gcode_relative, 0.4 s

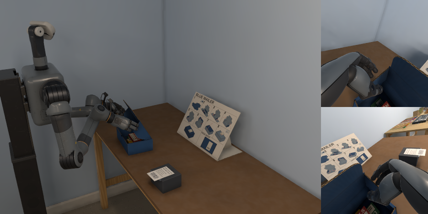R 480 -75 981, 70 35 -62, 40 -91 -8, 29, tips 16 26 124, 26 73 124, 6 70 125, -13 42 61. L 501 150 972, 65 -44 -62, -49 -87 10, 32, tips 17 -24 124, 26 -75 125, 6 -70 125, -13 -42 61. Base. Camera -121 -1600 1759, 42 82 -38, 89 -46 -2

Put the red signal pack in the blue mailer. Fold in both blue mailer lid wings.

T1 G91 G1 X-26.0 Y42.9 Z26.9 A-13.6 B-1.3 C7.3 S31.5
T1 M100 (index) 0.2 -5.7 1.0
T1 M100 (middle) 0.0 -3.4 0.7
T1 M100 (ring) 0.1 -0.7 3.5
T2 G91 G1 X2.1 Y30.8 Z-10.0 A7.5 B-1.8 C-13.9 S55.3
T2 M100 (thumb) -0.2 5.5 0.1
T2 M100 (index) 0.0 -1.9 0.5
T2 M100 (middle) 0.0 -3.5 0.3
T2 M100 (ring) 0.1 0.7 3.0
